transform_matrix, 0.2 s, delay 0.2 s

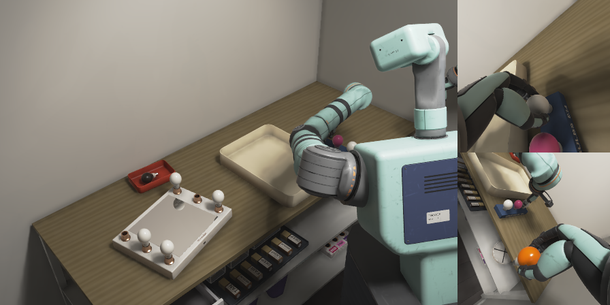R 578 -277 181, 0 0 -100, 58 82 0, 28, tips 13 19 105, 18 60 105, 3 59 105. L 685 29 59, 0 0 -100, -57 -82 0, 29, tips 13 -18 104, 18 -60 105, 3 -60 105. Base. Camera -621 551 995, 80 -11 -59, -17 -99 -4
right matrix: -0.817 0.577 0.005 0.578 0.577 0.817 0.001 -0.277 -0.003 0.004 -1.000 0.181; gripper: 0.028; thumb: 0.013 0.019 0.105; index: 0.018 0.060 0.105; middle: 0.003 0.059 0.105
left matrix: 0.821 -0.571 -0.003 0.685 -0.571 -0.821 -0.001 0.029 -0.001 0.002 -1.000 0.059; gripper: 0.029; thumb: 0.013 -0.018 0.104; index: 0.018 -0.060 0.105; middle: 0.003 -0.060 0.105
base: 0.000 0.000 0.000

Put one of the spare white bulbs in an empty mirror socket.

right matrix: -0.840 0.543 0.002 0.592 0.543 0.840 0.003 -0.237 0.000 0.004 -1.000 0.177; gripper: 0.013; thumb: 0.014 0.030 0.102; index: 0.018 0.051 0.103; middle: 0.003 0.056 0.105
left matrix: 0.826 -0.564 -0.003 0.685 -0.564 -0.826 -0.001 0.032 -0.002 0.003 -1.000 0.100; gripper: 0.015; thumb: 0.014 -0.030 0.101; index: 0.017 -0.051 0.103; middle: 0.003 -0.057 0.104
